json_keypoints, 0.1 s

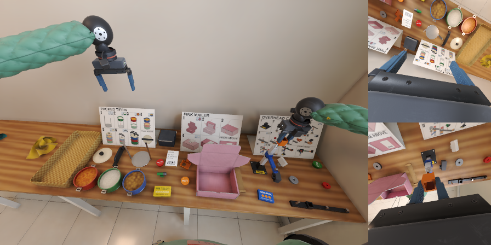R 545 -547 321, 0 0 -100, -14 -99 0, 29. L 698 243 565, 0 0 -100, 0 100 0, 110. Base. Camera 144 -8 864, 72 -5 -69, -7 -100 0
{"right": {"points": [544.9, -547.6, 440.7, 548.6, -522.9, 320.8, 541.6, -571.3, 320.6]}, "left": {"points": [698.6, 242.9, 685.5, 698.3, 308.1, 565.6, 698.4, 178.1, 565.3]}, "base": [0.0, 0.0, 0.000]}

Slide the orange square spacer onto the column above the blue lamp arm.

{"right": {"points": [547.0, -547.7, 438.9, 548.7, -537.1, 319.0, 545.8, -557.3, 318.9]}, "left": {"points": [699.0, 243.0, 685.3, 698.6, 308.2, 565.4, 698.7, 178.2, 565.2]}, "base": [-0.1, 0.0, 0.000]}
